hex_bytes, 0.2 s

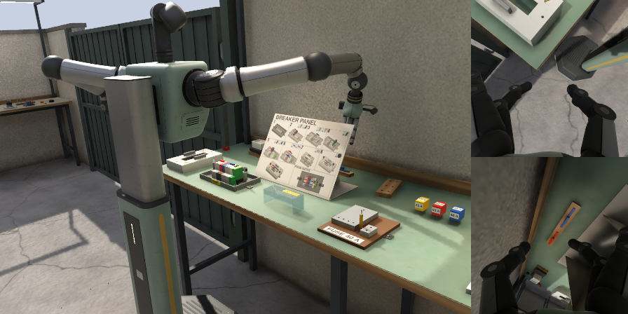R 464 406 1596, -1 94 35, -40 31 -86, 63, tips 0 -42 144, 23 103 129, 0 39 146, -23 102 129. L -526 470 1823, 47 88 -11, -26 2 -97, 58, tips 0 39 145, 23 -103 129, 0 -37 147, -23 -103 129. Base. Camera 603, -2 29 96, 100 6 0

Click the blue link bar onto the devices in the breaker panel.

7E183587C7557F66427F9800800800800800800800800800800800800800800800800800800891800800800800800800800800800800800800800800800
